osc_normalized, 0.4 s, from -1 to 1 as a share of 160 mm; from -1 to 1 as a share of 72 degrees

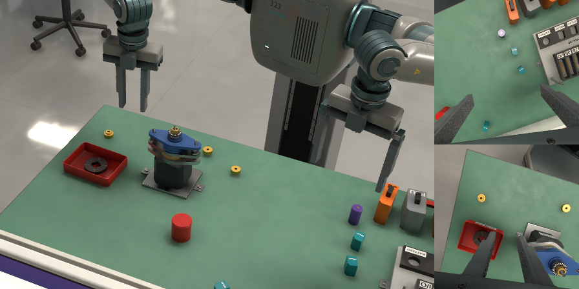R 574 -182 171, 0 -1 -100, -37 93 0, 42. L 582 371 265, 0 0 -100, 0 100 0, 128. Camera 1545 633 1051, -68 -40 -62, -56 83 8

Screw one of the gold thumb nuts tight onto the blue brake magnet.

[-0.046, -0.185, -0.108, 0.005, -0.001, -0.198, 0.34, 0.000, -0.001, 0.000, 0.000, 0.000, 0.000, -1.00]
